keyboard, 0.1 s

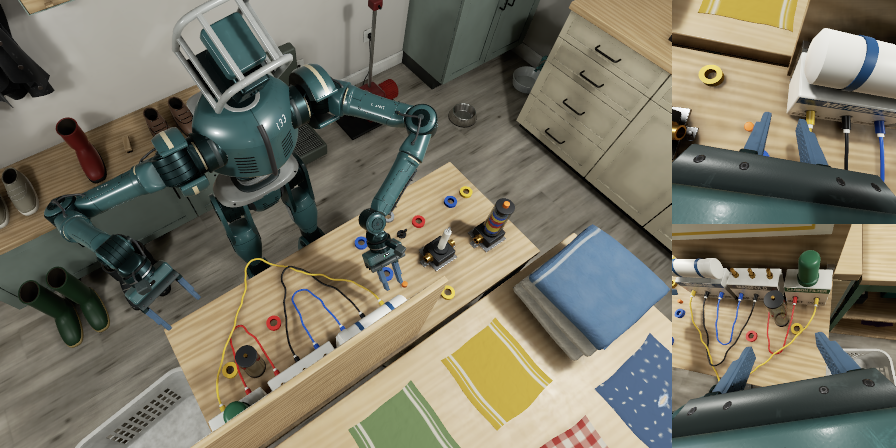R -390 995 332, 52 76 -38, -60 0 -80, 84. L 153 1171 472, 31 77 -56, -87 0 -49, 35. Base. Camera 1264, -1 87 50, 100 1 0

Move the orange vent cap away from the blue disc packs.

L> d12 f7 w8
